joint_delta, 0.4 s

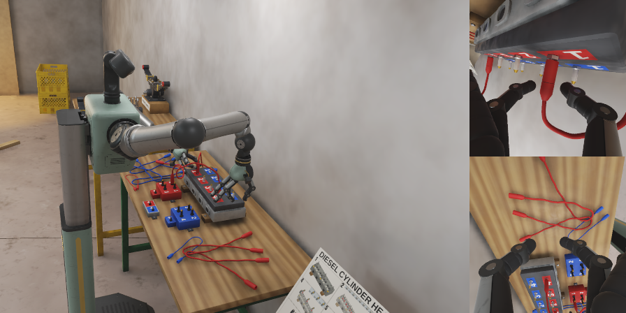R joints 144 62 -139 109 -84 21 -47, 460 -418 293, -1 0 -100, -100 10 1, 33, tips 0 -26 145, 23 102 129, 0 25 146, -23 102 129. L joints 69 80 -110 122 6 1 -18, 514 199 155, 60 -68 -42, 70 70 -12, 34, tips 0 27 145, 23 -100 131, 0 -25 146, -23 -98 133. Torso joints 829. Base. Camera -190 -1624 1026, 42 82 -38, 90 -42 9

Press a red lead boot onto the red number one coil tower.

R500501500501500500500500t500499500i500500501m500500500r500500500 L539654548572414576516501t500500500i500498498m500500500r500496496
